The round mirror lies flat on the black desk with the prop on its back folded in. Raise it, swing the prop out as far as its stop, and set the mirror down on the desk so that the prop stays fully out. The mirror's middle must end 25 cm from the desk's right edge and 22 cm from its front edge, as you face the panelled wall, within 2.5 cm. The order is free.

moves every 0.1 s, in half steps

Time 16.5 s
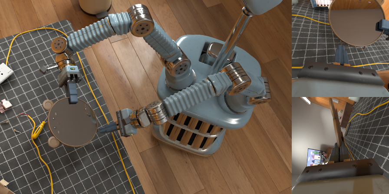C565 R461771368525509404453588496007e521746449 L487787347413546482476491597000e611754392

L474530497
L468534495
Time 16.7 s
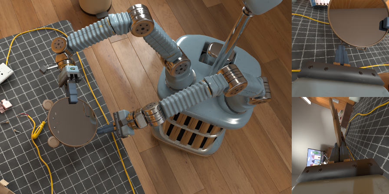C565 R461770368525509404453588495007e521746449 L485789347413546482475491597000e608756392

R504496500 L465534493
L465528493
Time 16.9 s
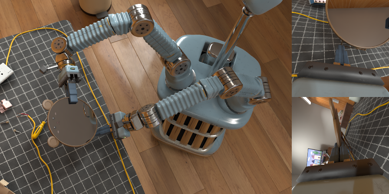C565 R461771368525508404453588495007e521746449 L480794346413546482476491597000e604760391

L467520493
L471512495
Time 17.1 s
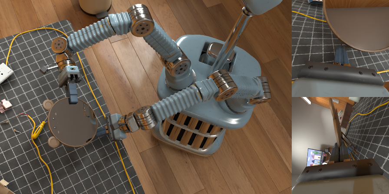C565 R462771368525508404453588495007e521746449 L477796345413545482476491597000e601764390

L477508496
L487502499500500500500
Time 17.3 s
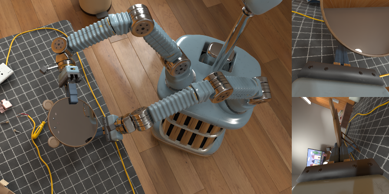C565 R461771368525509404453588495007e521746449 L474798345413546482476491597000e598767390

hold
hold
